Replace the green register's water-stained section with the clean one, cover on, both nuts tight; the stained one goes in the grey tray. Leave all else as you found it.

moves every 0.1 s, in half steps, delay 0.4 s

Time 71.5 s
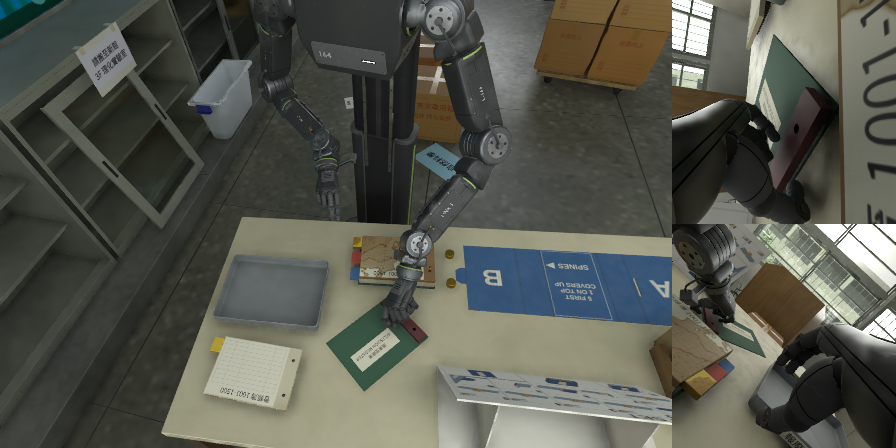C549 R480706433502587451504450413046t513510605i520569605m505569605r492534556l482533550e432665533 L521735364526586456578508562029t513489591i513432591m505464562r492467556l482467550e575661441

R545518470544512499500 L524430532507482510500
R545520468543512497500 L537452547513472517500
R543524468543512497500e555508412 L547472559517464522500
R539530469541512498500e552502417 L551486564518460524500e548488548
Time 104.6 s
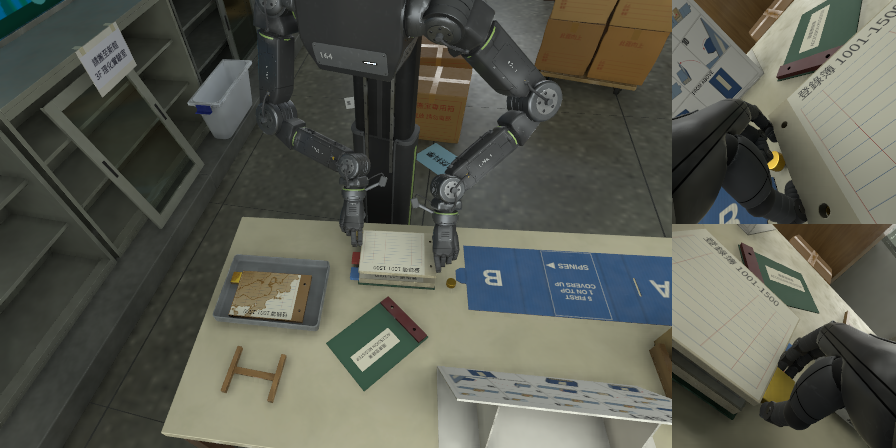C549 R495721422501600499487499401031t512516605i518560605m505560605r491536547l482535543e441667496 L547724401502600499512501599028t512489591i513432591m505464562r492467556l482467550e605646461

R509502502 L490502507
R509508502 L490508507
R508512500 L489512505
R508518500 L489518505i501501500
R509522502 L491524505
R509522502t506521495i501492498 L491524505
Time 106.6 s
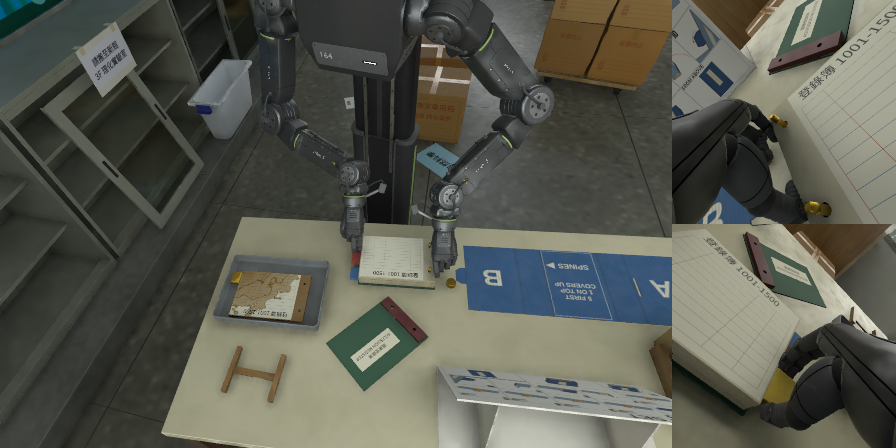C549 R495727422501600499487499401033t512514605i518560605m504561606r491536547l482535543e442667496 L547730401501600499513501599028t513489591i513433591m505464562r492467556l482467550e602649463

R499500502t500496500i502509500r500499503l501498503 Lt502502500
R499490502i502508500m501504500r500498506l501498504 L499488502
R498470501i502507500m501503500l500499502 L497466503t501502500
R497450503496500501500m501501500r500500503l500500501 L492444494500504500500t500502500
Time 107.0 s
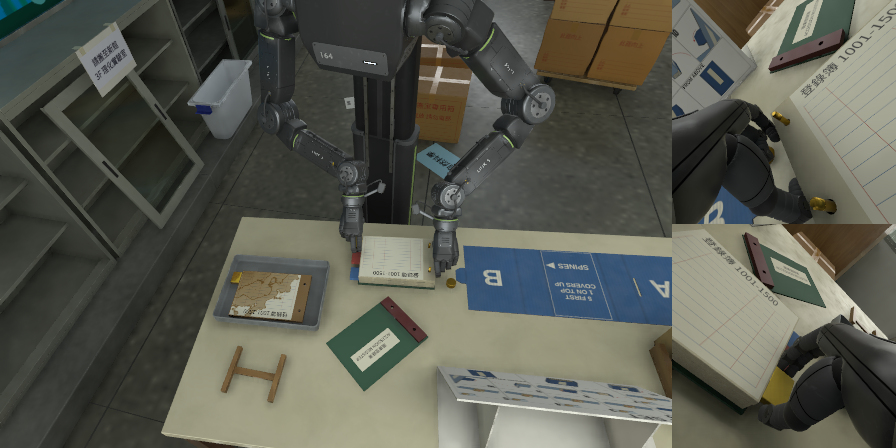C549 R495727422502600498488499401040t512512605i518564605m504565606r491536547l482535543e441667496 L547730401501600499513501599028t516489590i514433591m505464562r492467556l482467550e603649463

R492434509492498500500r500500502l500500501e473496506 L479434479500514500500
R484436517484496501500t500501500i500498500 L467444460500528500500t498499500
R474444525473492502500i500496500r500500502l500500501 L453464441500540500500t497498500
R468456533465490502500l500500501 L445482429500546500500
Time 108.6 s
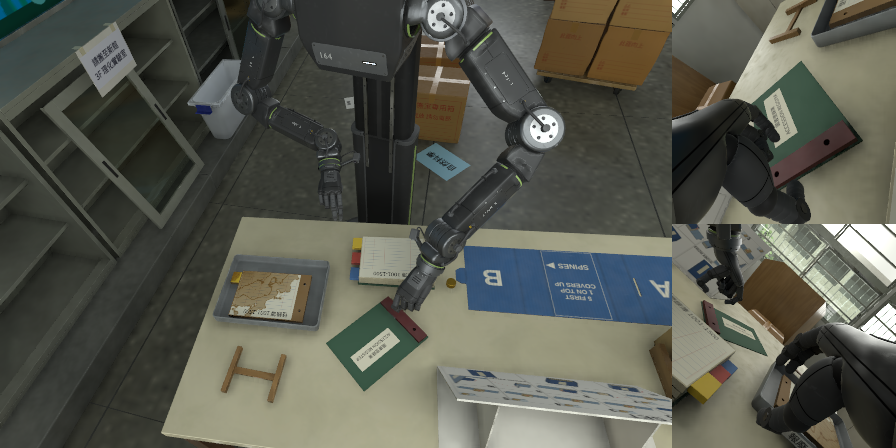C549 R482706433502587451502451413046t512510605i520569605m506569606r491534555l482533550e420663518 L522723367500600501576499565029t513489591i513432592m505464562r492467556l482467550e589640421

L499504502
hold
hold
hold
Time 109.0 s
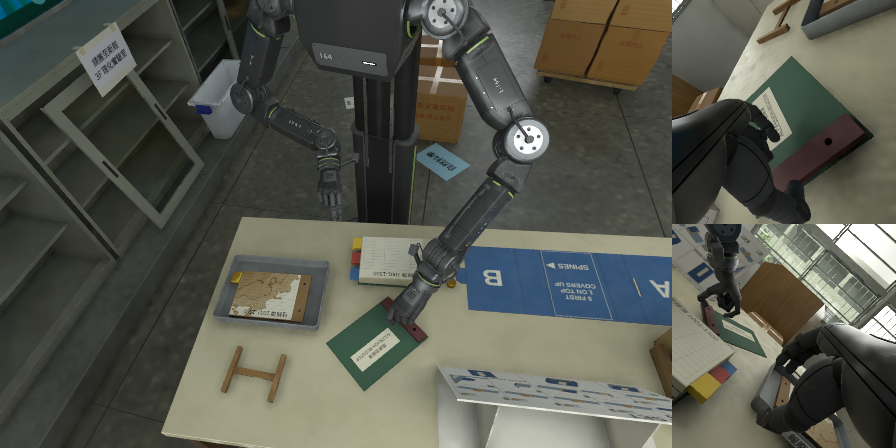C549 R482706433502587450502450413046t512510605i520569605m506569606r491534555l482533550e420662518 L520730365500600500579500562029t513489591i513432592m505464562r492467556l482467550e584642419

hold
L501510504500502500500
L501520504
L501528504502502499500
L501530502
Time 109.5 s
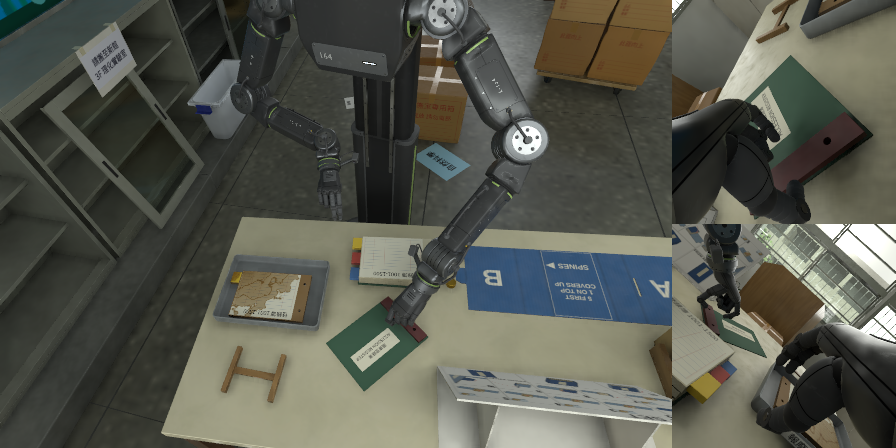C549 R482706433502587450502450413046t512510605i520569605m506569606r491534555l482533550e420662518 L520730365500600500579500562029t513489591i513432592m505464562r492467556l482467550e583643419

hold
L499510502
hold
hold
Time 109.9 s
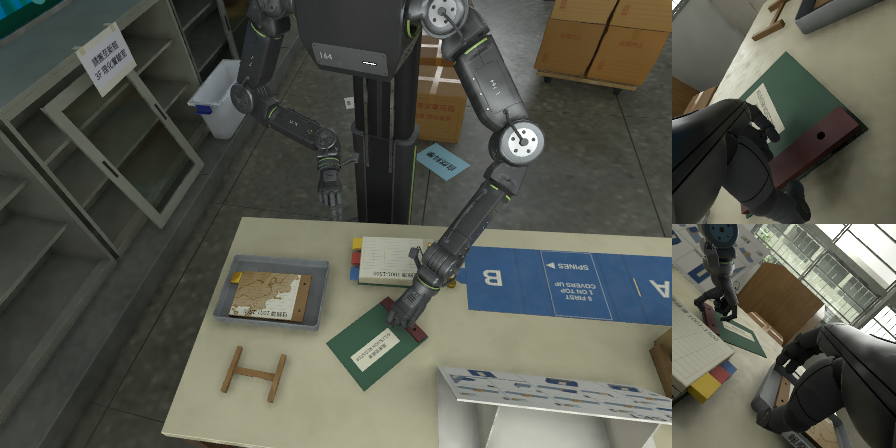C549 R482706433502587450502450413046t512510605i520569605m506569606r491534555l482533550e420662518 L521734365500600501579500561029t513489591i513432592m505464562r492467556l482467550e581644418

hold
Lt501493500i501506500
Lt501488499i501511500
Lt500497499i500502499
Lt500495498i501504498m500500498r500499498l500500498
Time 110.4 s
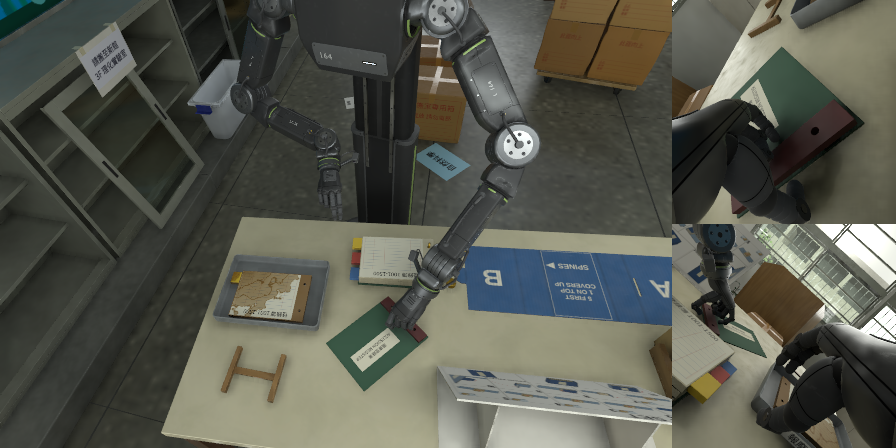C549 R482706433502587450502450413046t512510605i520569605m506569606r491534555l482533550e420662518 L520736365500600501579500561029t513489591i513432591m505464562r492467556l482467550e580644418

Lt500492498i501508497m500500497r500500497l501500498
Lt501489497i502511497l501500498
Lt501491497m500500497r500500498l501499498
Lt501489497i501510497r500500498
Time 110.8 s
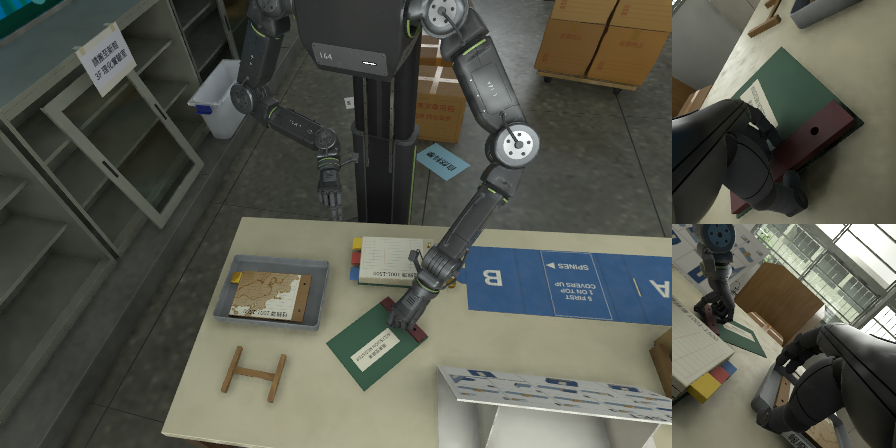C549 R482706433502587450502450413046t512510605i520569605m506569606r491534555l482533550e420662518 L520736365500600501579499561018t514482590i514439590m505463562r492466555l482467550e580644418

L501494502t501489496i501511496m500500497r500500498l500500498
L501486502t501488496i502512496r500500498l500500498
L501472502m500500497r500500498
L499456502
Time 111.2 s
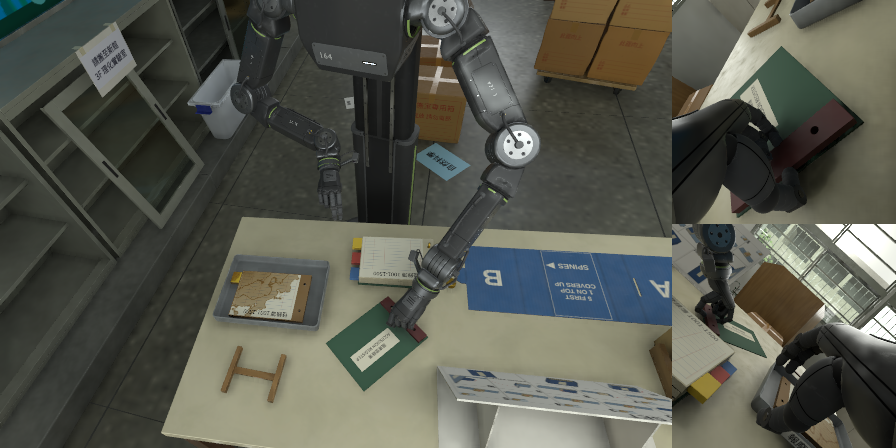C549 R482706433502587450502450413046t512510605i520569605m506569606r491534555l482533550e420662518 L520736365500600501579499561013t514478590i514442590m505463558r492466552l483466547e580644418

L499442502m500500498r500499498l500500498e532472495
L499432502
L499430502
L499432502i502513494m500499499r499499499l500499499
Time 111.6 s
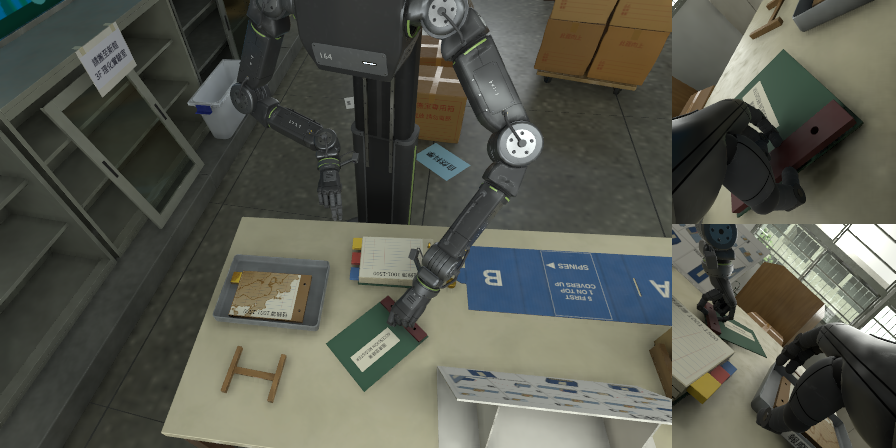C549 R482706433502587450502450413046t512510605i520569605m506569606r491534555l482533550e420662518 L521732365500600501579499561013t514478590i514442592m505463555r492466550l482466545e582643418

L499444502
L501464502
hold
Lr500499499l500499500
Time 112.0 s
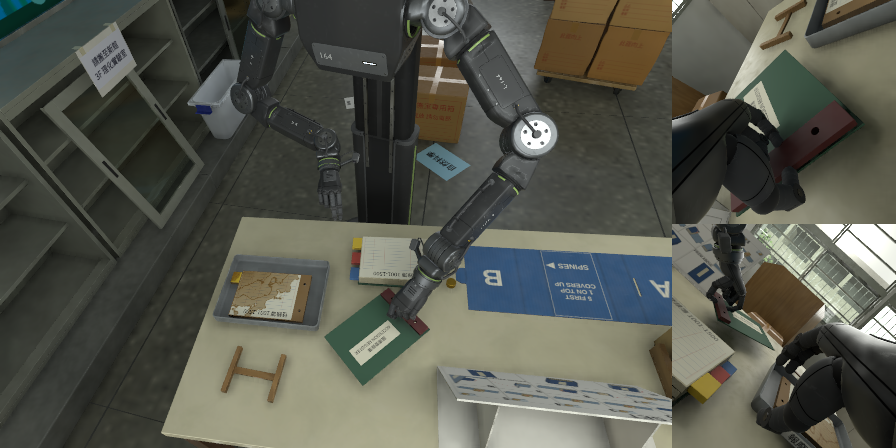C549 R482706433502587450502450413046t512510605i520569605m506569606r491534555l482533550e420663518 L520722365501600501579499561013t514478590i514441592m505463553r492465548l482466543e588638418

L499496502
hold
Rt500502500i499497500m500497500 L500498508499504502500
Rt500505500i499495500m500495500 L513498529499516502500
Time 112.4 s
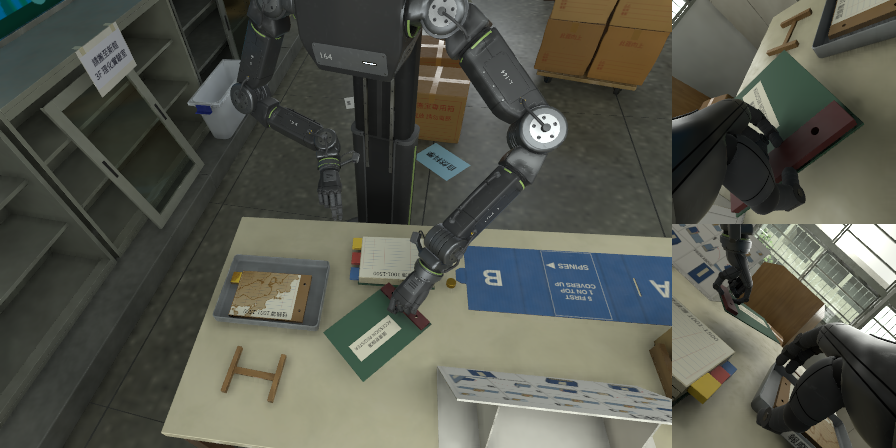C549 R482706433502587450502450413046t512510605i520569605m506569606r491534555l482533550e420663518 L521717365501600501579499561013t514478590i514442592m505462553r491464547l482465543e590636417

Ri500495500m500495500 L530498556499530502500
Rt500505500i500495500m500494500 L543496579501542502500
Rt500504500i500495500m500494500 L551496591501550502500
Rt500504500i500495500m500494500 L553498599501554504500
Rt500505500i500495500m500494500 L554498601501554504500
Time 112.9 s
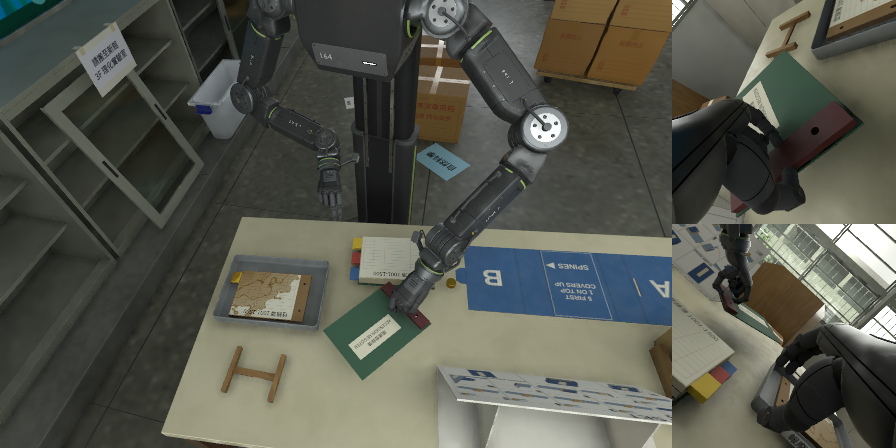C549 R482706433502587450502450413040t512513605i520565605m506566606r491534555l482533550e420663518 L522717367500600500582500557013t514478590i514442592m505462553r491464547l481465543e592633418

Rt500505500i500495500m500494500 L554498601501554504500
Rt500505500i500495500m500494500 L553496599501554504500
Rt500505500i500495500m500494500 L553496599501556504500
Rt500505500i500495500m500494500 L549500594501552504500
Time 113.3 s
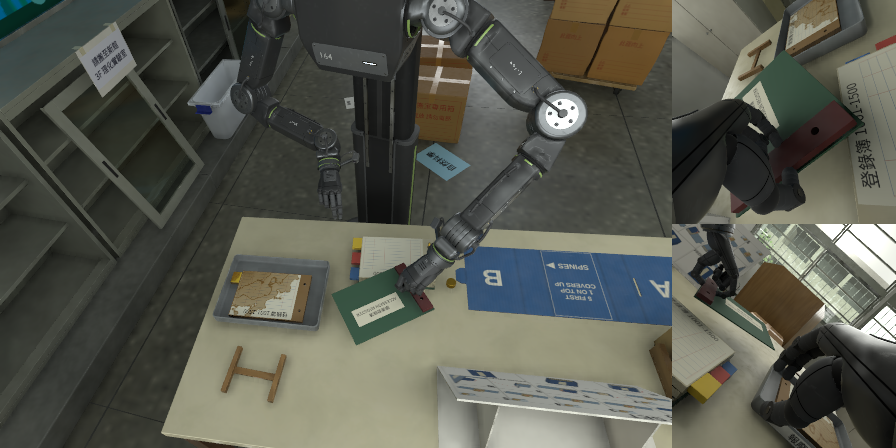C549 R482706433502587450502450413028t512518605i520559605m506558606r491534555l482533550e420663518 L530717381499600501595501532013t514478590i514442592m505462553r491464547l481465543e600626420

Rt500505500i500495500m500494500 L537510572501540504500
Rt500506500i500494500m500494500 L523522547501526502500
Rt500506500i500494500m500494500 L509520524
Rt500506500i500494500 L503512511
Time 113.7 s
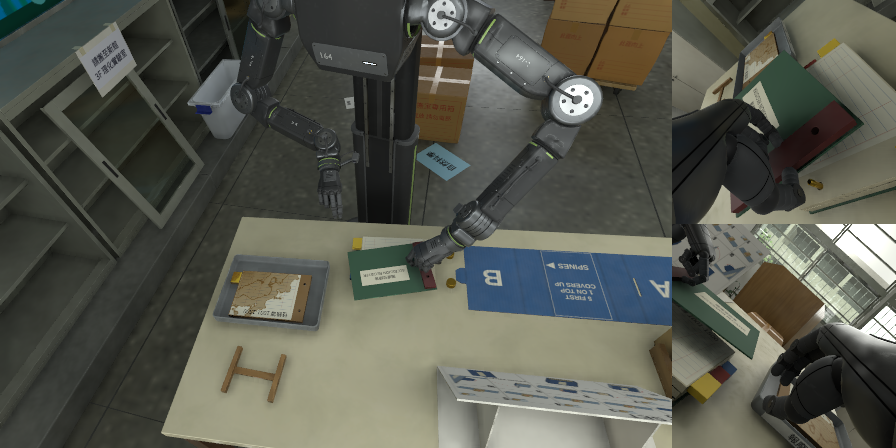C549 R482706433502587450502450413015t513524605i520553605m506551606r491534555l482533550e420663518 L538717397498600501600502502013t514478590i514442592m505462553r491464547l481465543e607622425

Rt500506499i500495499
Rt500503499i500498499m500498499
Rt501511496i499495498m499495497r500500499l500500499
Rt502521490i497490496m498489493r500500497l500500498
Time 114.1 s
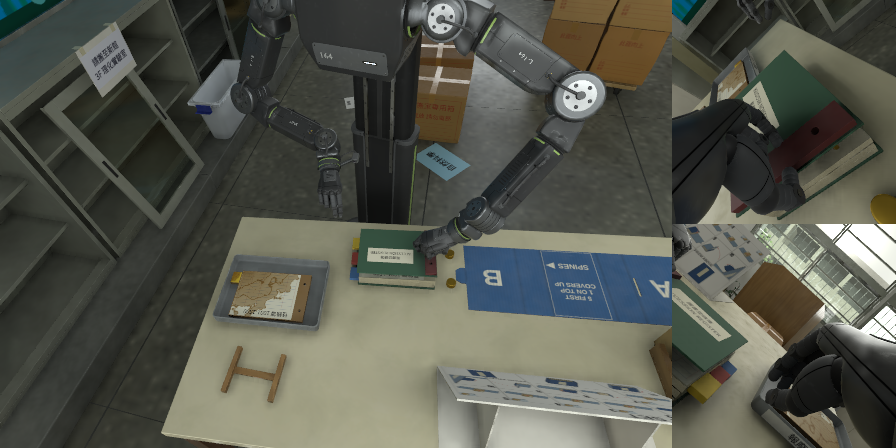C549 R482706433502587450502450413001t513531605i520546606m506543606r491534555l482533550e420663518 L542720405497600502599503488013t514478590i514442592m505462553r491464547l481465543e607623427

Rt503524488i497488495m498488493l501500498
Rt501514494i498493497m499493496r500500498l501501498
R497500503t500503499i498498499m499498499r500500498l501501498
Rt500499500i498501500m499500500r500500498 L497498503
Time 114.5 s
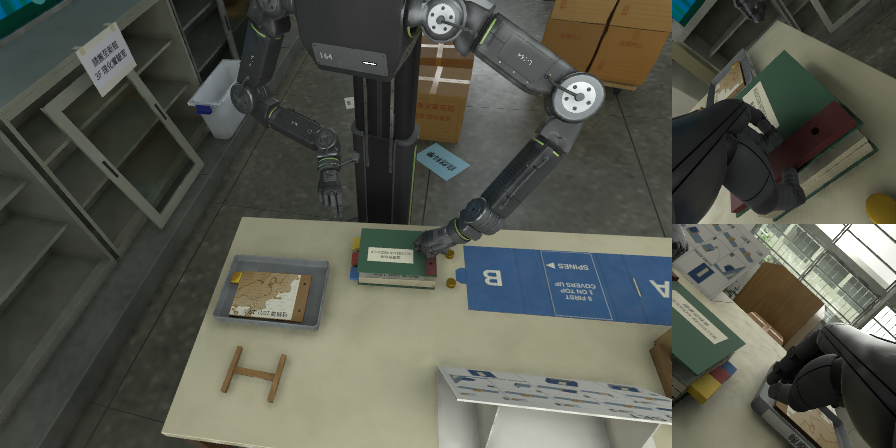C549 R482706433502587450502450413000t513537603i520542605m506541605r491534554l482533549e420663518 L542721405497600502599503487013t514478590i514442592m505462553r491464547l481465543e607623427

Ri499500500r500500498l500500498
Rm499500500r500501498
Rr500501499
hold
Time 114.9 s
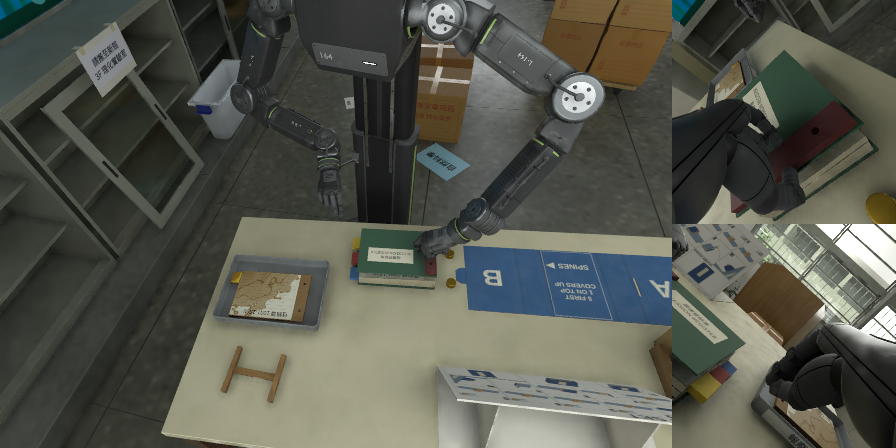C549 R481706433502587450502450413000t513536604i520542605m505541605r492534551l482534546e419662518 L542721405497600502599503487013t514478590i514442592m505462553r491464547l481465543e607624427

Rl500500501
Ri499498499m500499499r500500501 L500498500
L500500500
L500502500502500499500
L501504502
L499506502
Rm501498500 L499508502
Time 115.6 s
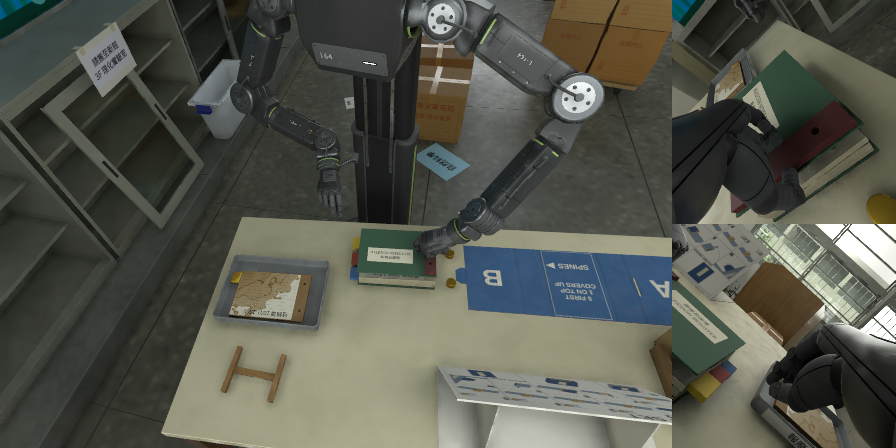C549 R481706433502587450502450413000t513536603i520543605m504541605r492535551l482534546e419662519 L542721405497600502599503487013t514478590i514442592m505462553r491464547l481465543e607624427

L499506502
hold
hold
hold
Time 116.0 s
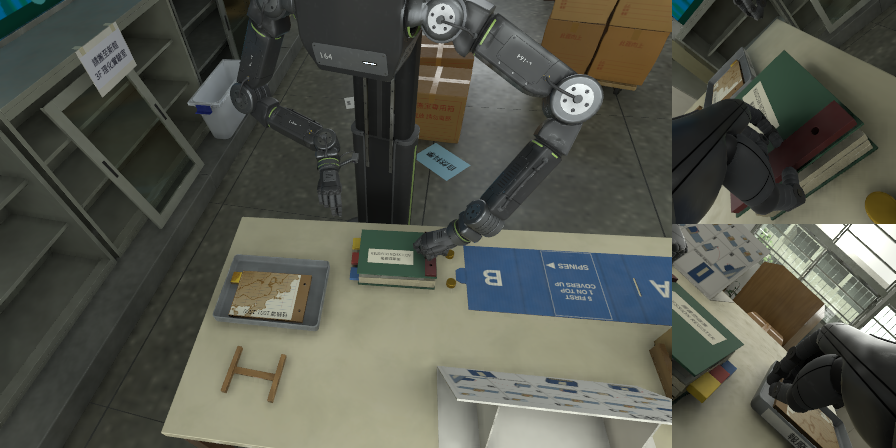C549 R481706433502587450502450413000t513536603i520543605m505541605r492535551l482534546e419662518 L542722405497600503599503487013t514478590i514442592m505462553r491464547l481465543e607625427

L499502502498500501500
L499506502
L499510502
L499514502
Rm499499499 L499516502
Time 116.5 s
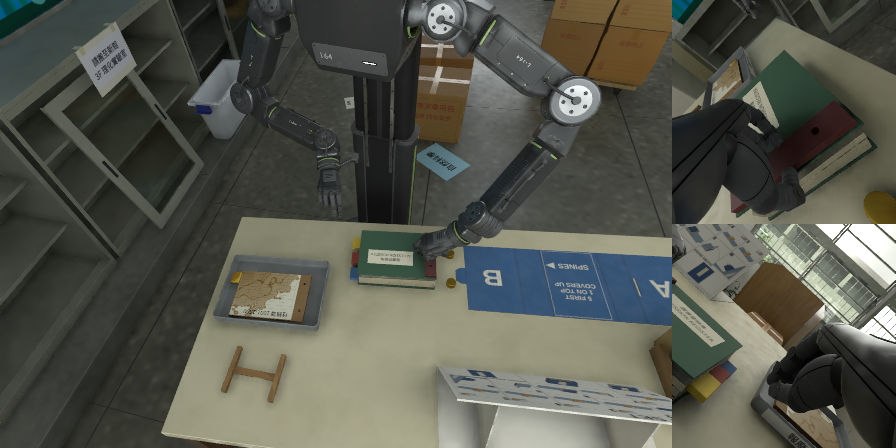C549 R481706433502587450502450413000t513535604i520543605m506541605r492535551l482534546e419662518 L542723405497600503599503487013t514478590i514442592m505462553r491464547l481465543e606625427

L499516502
hold
L499504502
hold
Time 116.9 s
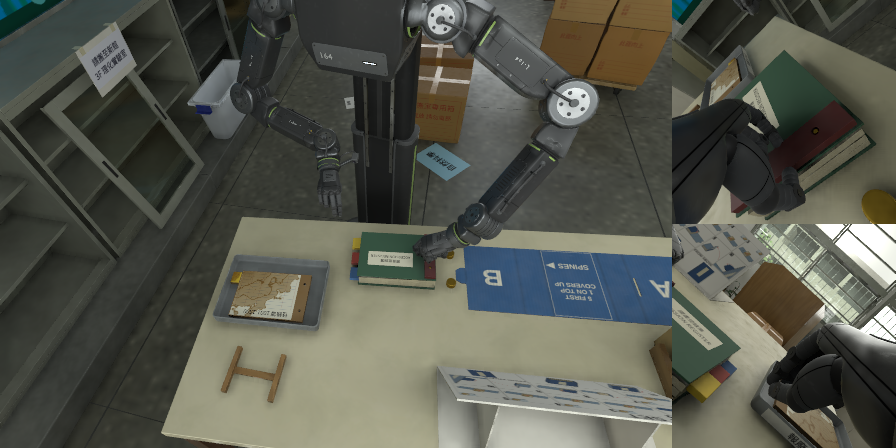C549 R481706433502587450502450413000t513535604i520543605m505541605r492535551l482534546e419662518 L542725405497600503599503487013t514478590i514442592m505462553r491464547l481465543e606627428

hold
L501500502t502492497i502510495
Lt500497499i500504498
Lt500501500i500499500
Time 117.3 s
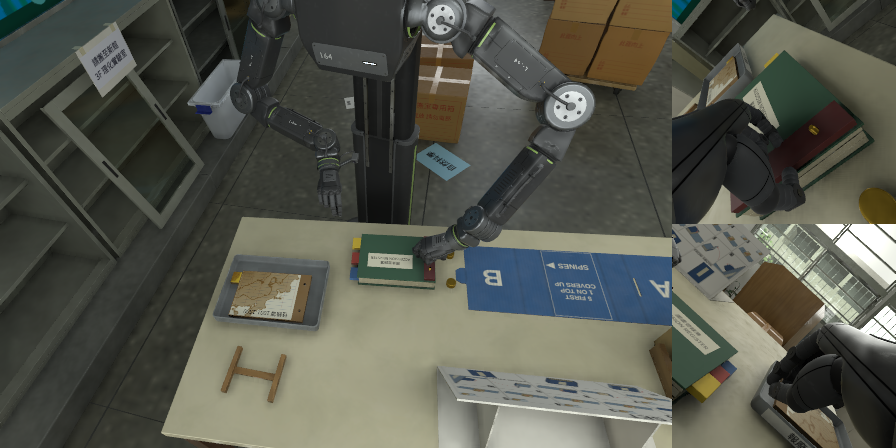C549 R481706433502587450502450413000t513536603i520543605m505541605r492535551l482534546e419662518 L542727405497600502599503487013t514478590i514442592m505462553r491464547l481465543e605629428

Li500498500
Lt500502500i500498500
Lt500503500i500498500
Lt499507500i499495500m500500501r500501501l500501501
Lt498508500i499493500m500501505l500500502
Lm500500505r500501505l500501503
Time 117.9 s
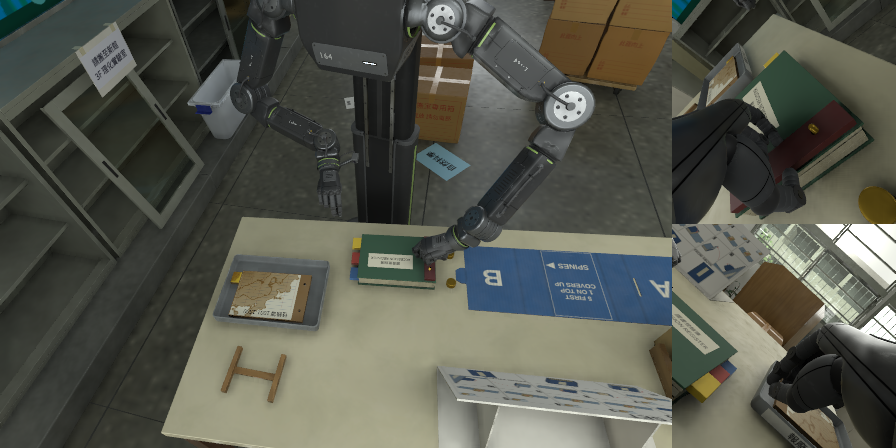C549 R481706433502587450502450413000t513536603i520543605m505541605r492535551l482534546e419662518 L542727405497600502599503487016t514479590i514440591m505462553r491464547l481465543e605629428

Lt500503500m500500505r500501504l501502505
L499494502m500500505
L499474502t501501500r500500502l500500502
L499452502l500500501
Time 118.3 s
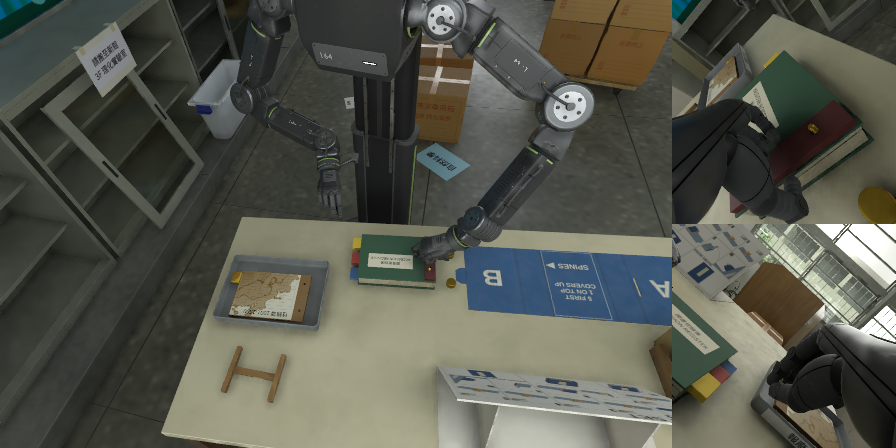C549 R481706433502587450502450413000t513536603i520543605m505541605r492535551l482534546e419662518 L542727405497600503599503487027t512487590i513433591m505463557r491465549l481465545e605629428

L501434504500494500500m500500501r500500502l500500501
L504428507500486500500
L509440510500474500500r500500502l501500501
L514456510500462500500
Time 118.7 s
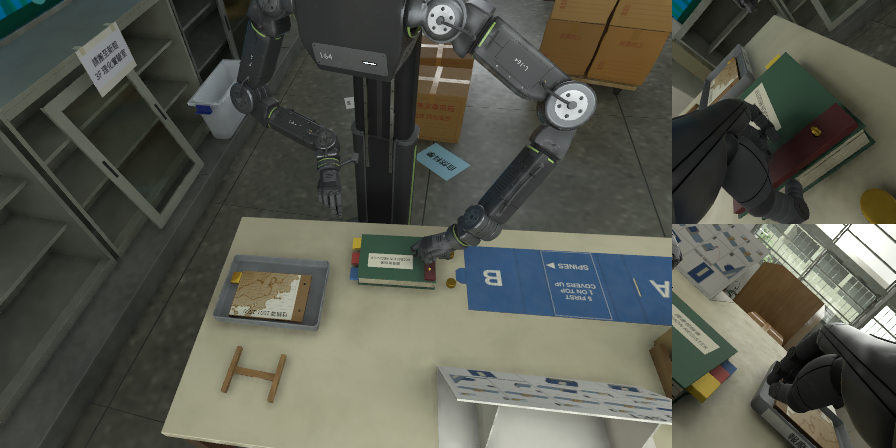C549 R481706433502587450502450413000t513536603i520543605m505541605r492535551l482534546e419662518 L542724404497600502599503487028t513489590i513432591m505463562r491466553l482467548e606626428

L518474511500456500500
L519484513500454500500
L516490512500460500500
L510494512500470500500
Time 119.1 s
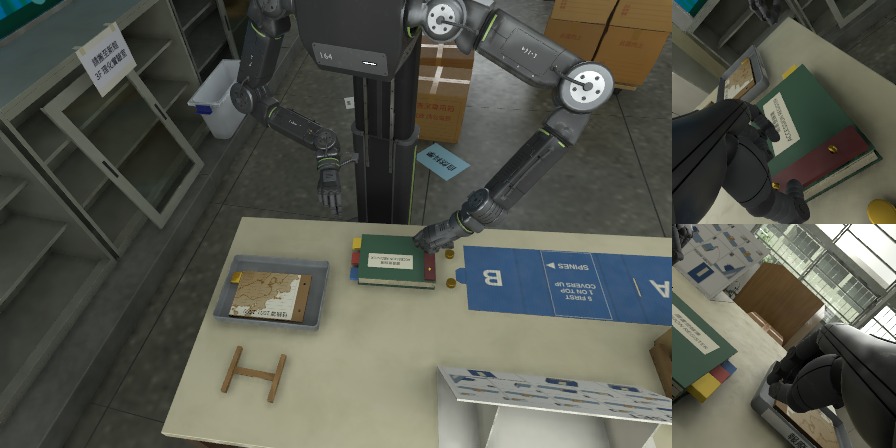C549 R481706433502587450502450413000t513536603i520543605m505541605r492535551l482534546e419662519 L544714405497600502600503500028t513489590i513432591m505463562r492466555l482467550e611616428

L505496511500476500500e509496510
L502496508500480500500e511506522
L505498509500478500500e517512535
L509498508500472500500
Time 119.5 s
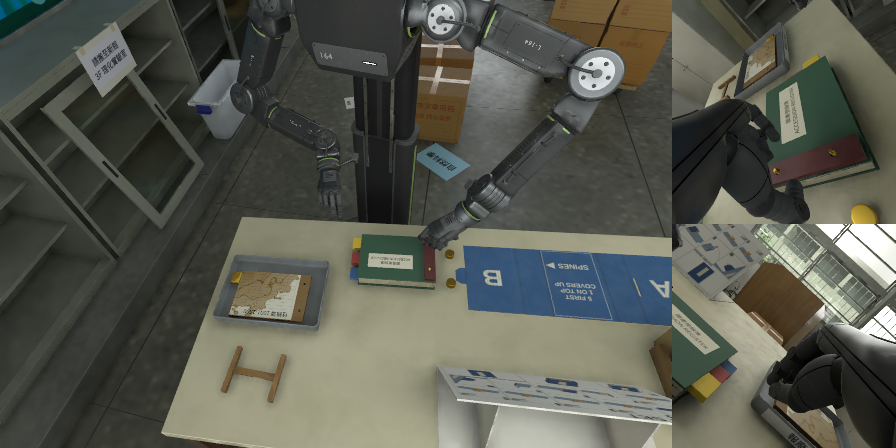C549 R481706433502587450502450413000t513536603i520543605m505541605r492535551l482534546e419662518 L547712407497600501597502523028t513489590i513432591m505463562r492466555l482467550e613611428

L513498509499466498500
L517498507499460498500
L523498508499454498500
L525498507499452498500e521538602
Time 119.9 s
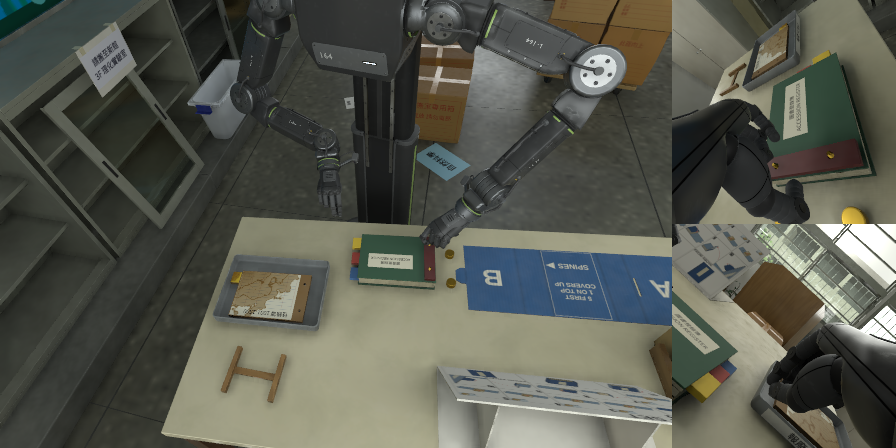C549 R481706433502587450502450413000t513536603i520543605m505541605r492535551l482534546e419662518 L547712408497600502594503534028t513489590i513432591m505463562r492466555l482467550e615612433

L521498506498464499500
hold
hold
L501500502499498498500
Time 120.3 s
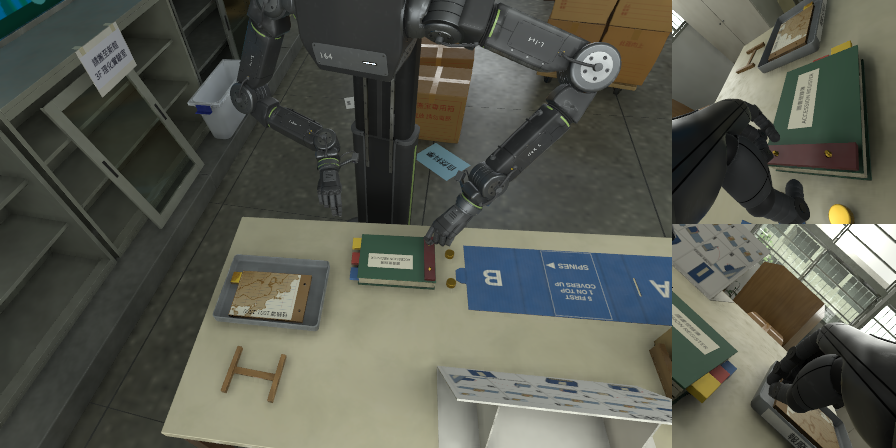C549 R481706433502587450502450413000t513536603i520543605m505541605r492535551l482534546e419662518 L550712409497600502583502555028t513489590i513432591m505463562r492466555l482467550e619618447

hold
hold
hold
Lt500501501i500499502m500500501
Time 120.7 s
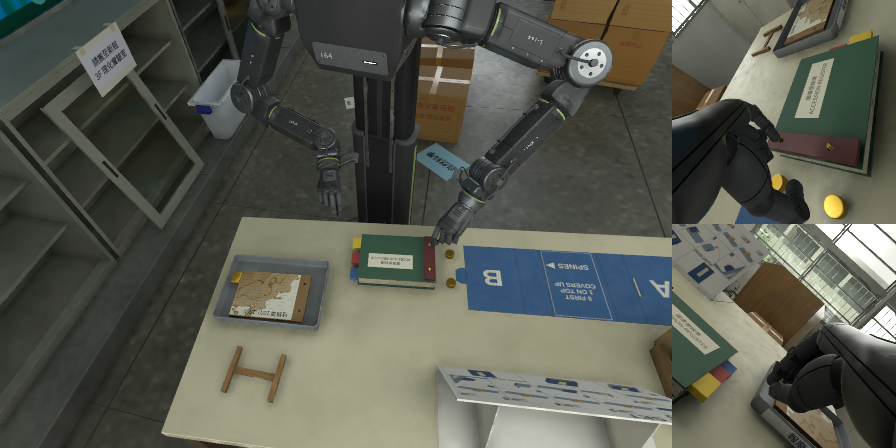C549 R481706433502587450502450413000t513536603i520543605m505541605r492535551l482534546e419662518 L552712410497600501578502563028t513489590i513432591m505463562r492466555l482467550e620620453

Lt501504507i501494508m499499511
Lt501511512i502486513m499487531
Lt501517511i503483509m500461539
Lt500516505i505490504m501456529
Lt500509501i502494500m501463511
Lt499505500i503497500m501480501
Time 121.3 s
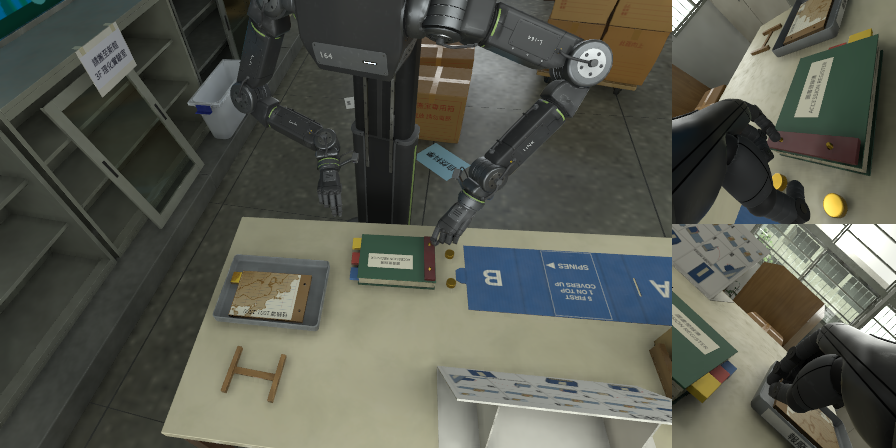C549 R481706433502587450502450413000t513536603i520543605m505541605r492535551l482534546e419662518 L552712410498600501578501562034t514492595i513427598m504463570r492466555l482467550e620620453

hold
Lt499501500i502500500
R504500499500498500500 L499498502500496500500t499492501i501508501m500504500
R521504487500492500500 L501502504500480500500t500488501i501513501m500511500
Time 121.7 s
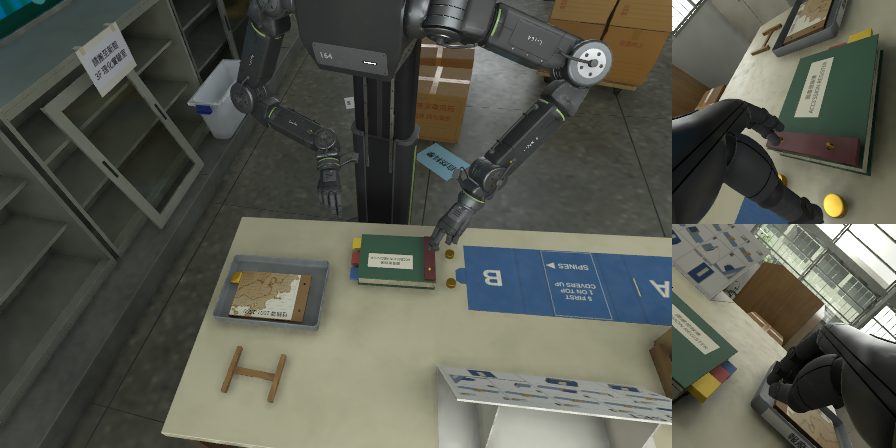C549 R481706433502587450502450413000t513536603i520543605m505541605r492535551l482534546e419662518 L552712410498600501578501562081t514509603i517412604m505417606r492466555l482467550e620620453

R539506478500484500500 L506504505500462500500t500488501i500514501m500512500
R552506472500478500500 L508506506500450500500t500488500i500513500m500512500
R555508469500476500500 L511508507499446498500t500488500i500512500m500512500
R557506466498476501500e517506447 L511508507499446498500t500489500i500506500m500512500
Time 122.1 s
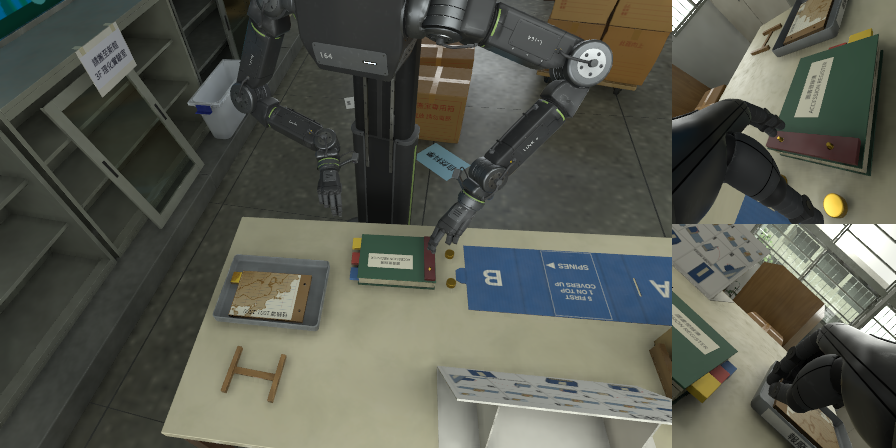C549 R482706433503587450503450413000t513536603i520543605m505541605r492535551l482534546e420663518 L552712410498600501577501563078t513506604i520416605m505414605r492466555l482467550e620622455

R558508465500474500500 L509508508499446498500t500495500i500505500m500505500
R558508465500474500500 L509508508499446498500t500496500m500504500
R557508466500474500500 L509508508499446498500
R557508466500474500500 L508508506499446498500t500501500m500501500
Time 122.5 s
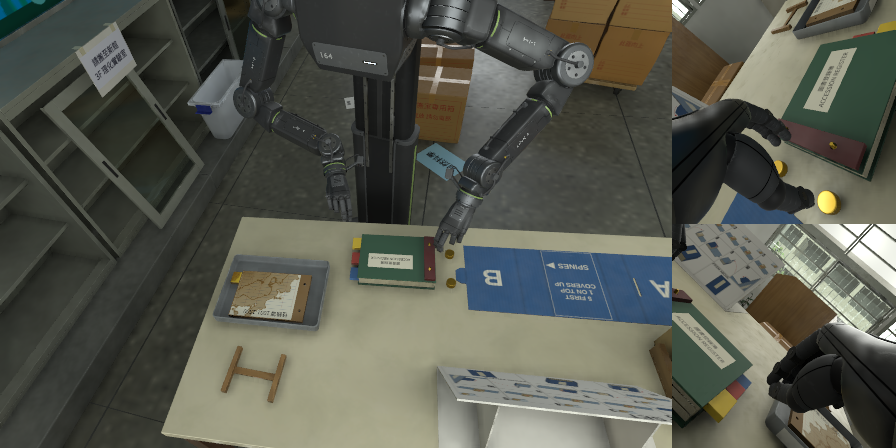C549 R490708428508587451513450414000t513536603i520543605m505541605r492535551l482534546e423664511 L553713410498600501558501582046t513491605i520433605m505430605r492466555l482467550e615632473

R558508465500474500500 L506510506499448498500t500498500i500502500m500502500
R558508465500476500500 L506512506501448498500t500499500i500501500m500501500e421548562
R558508465500476500500 L506514506501448498500
R558508465500476500500e528490439 L508514506499448498500i500499500
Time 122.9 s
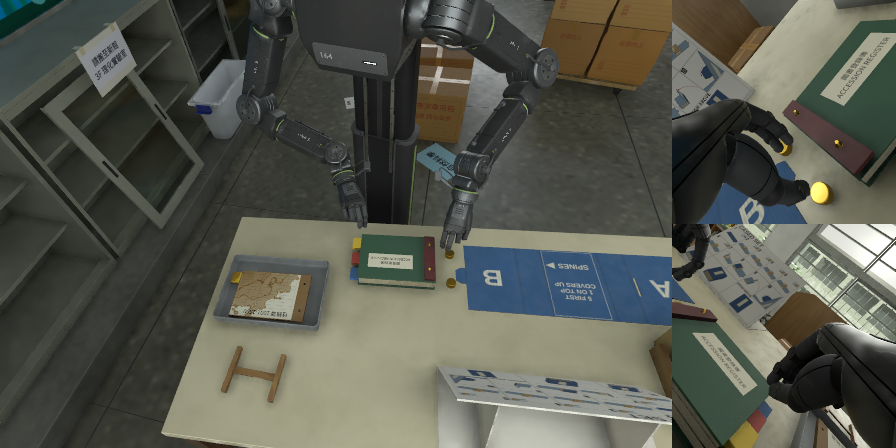C549 R500709422515587452525450417000t513536603i520543605m505541605r492535551l482534546e427665502 L555714411498600500530501595037t513486605i520436605m505436605r492466555l482467550e605643489

R557508466500474500500e529488437 L509518508499450498500e427536535
R557508466500474500500e532488440 L508526506499450498500e439530519
R553514469500476500500e537490449 L506536506499456498500e455526503
R546524473500480500500e543496464 L503544503500470500500e478518490
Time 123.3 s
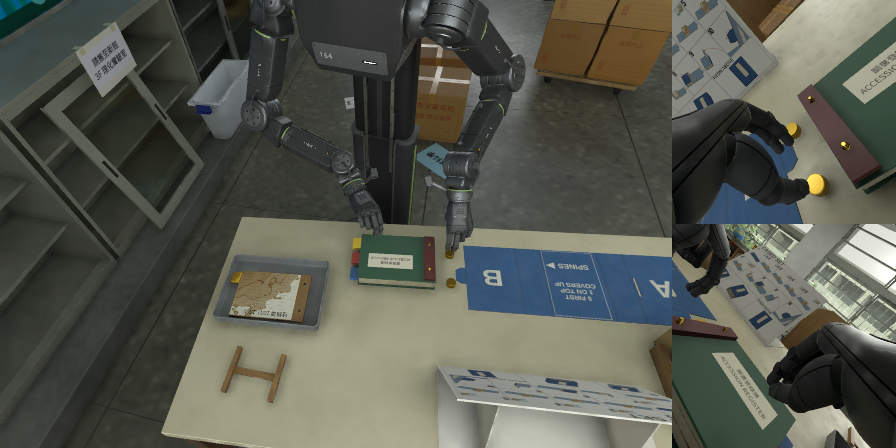C549 R509711417520587454535450421000t513536603i520543605m505541605r492535551l482534546e431664495 L556716412499600500505500600035t513485605i520437605m505437605r492466555l482467550e595649496

R533534479500486500500e544502480 L501544504e497510482
R521540487e544508499 L501530502500494500500e505506484
R511538495500496500500
R504526501
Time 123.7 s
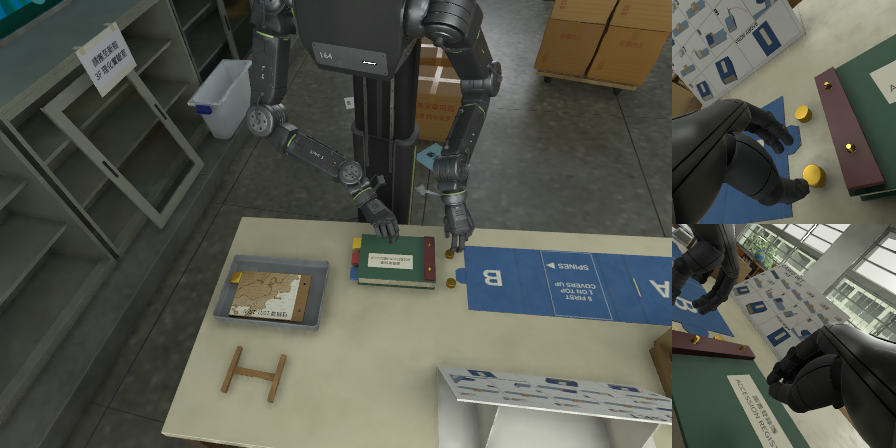C549 R520713411527587458548450427000t513536603i520543605m505541605r492535551l482534546e438662484 L558721413500600500474500597036t513485605i520436605m505437605r492466555l482467550e583655500

hold
hold
hold
hold
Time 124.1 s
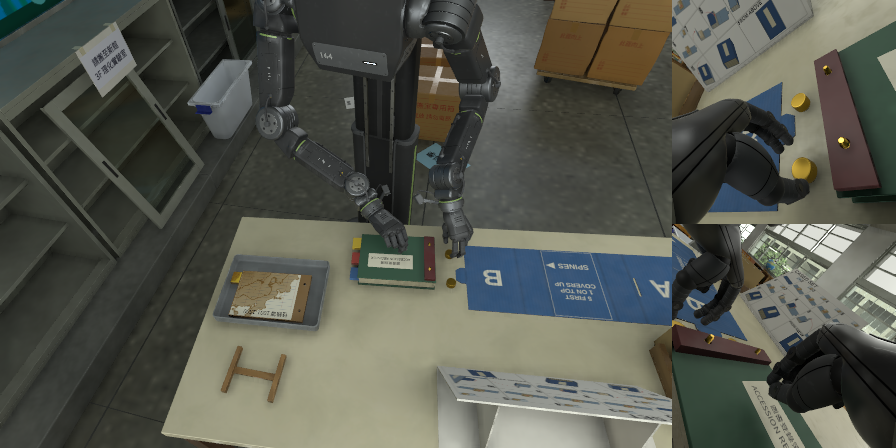C549 R524719408529587460551450430000t513536603i520543605m505541605r492535551l482534546e444664484 L558726413500600500470500595036t513485605i520436605m505437605r492466555l482467550e584656498

R498508501499500498500 L501512502
R498516501 L501524502
R498522501 L501532502
R498522501 L501532502
R499520502 L501524502
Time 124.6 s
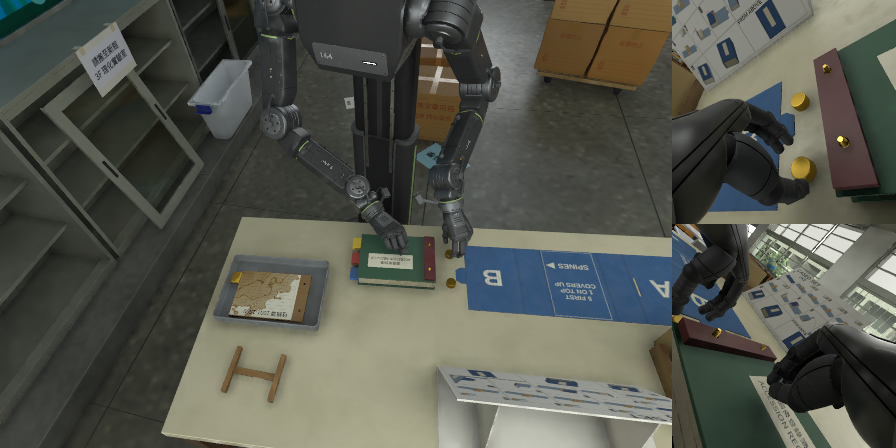C549 R524721408529587460551450430000t513536603i520543605m505541605r492535551l482534546e446664485 L558726413500600500470500595036t513485605i520436605m505437605r492466555l482467550e584656498

R499518502t501505498i499496499m500497498
R500520500t502511495i498492497m500493496
R500522500t502508497i498492497m500491496r500500499l500500499
Rt500502500i499496498m500494499
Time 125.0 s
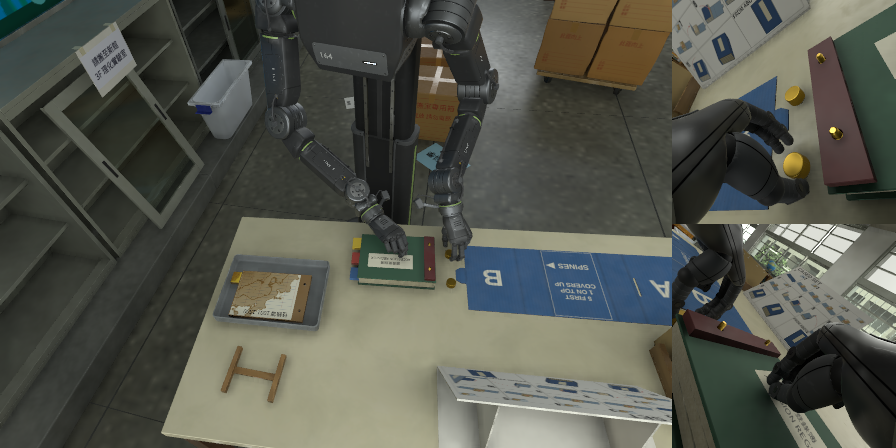C549 R524724408530586460551450430000t513537603i520543605m505541605r492535551l482534546e450666488 L558731413500600500470500595036t513485605i520436605m505437605r492466555l482467550e582657497

Rm499495499l501500500
R501500498500500500500t499501500r500500501
Rl501500501
hold
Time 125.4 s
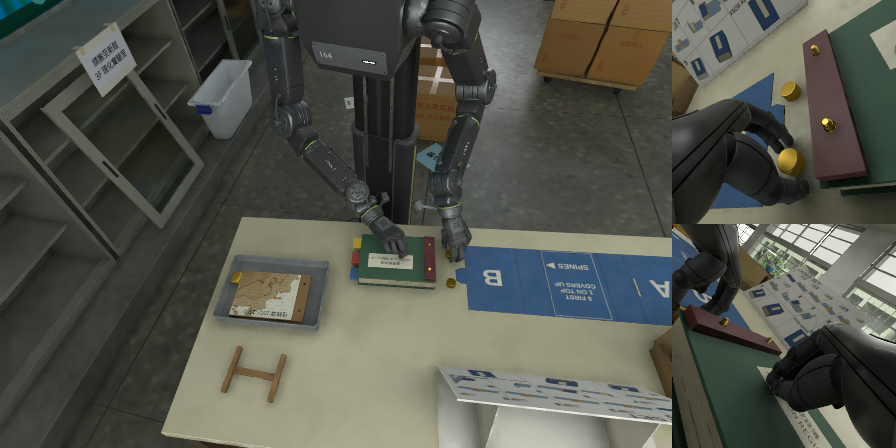C549 R524724408530586459551449431000t514540602i521543606m507542604r492535550l482534546e453667490 L558732413500600500470500595036t513485605i520436605m505437605r492466555l482467550e581657497

R499502498
Rm499496499
hold
R498500501
